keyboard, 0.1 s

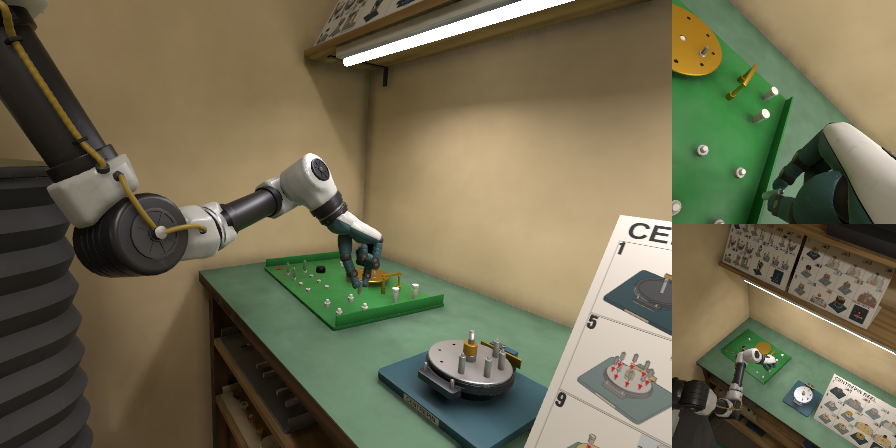R 56 241 693, 7 98 -18, 93 0 37, 0, tips 15 39 125, 16 57 126, 7 45 64, -10 42 58, -22 41 52. Base. Camera 323, 1 19 98, 100 -4 0

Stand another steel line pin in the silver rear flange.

> d16 r2 s19 e2
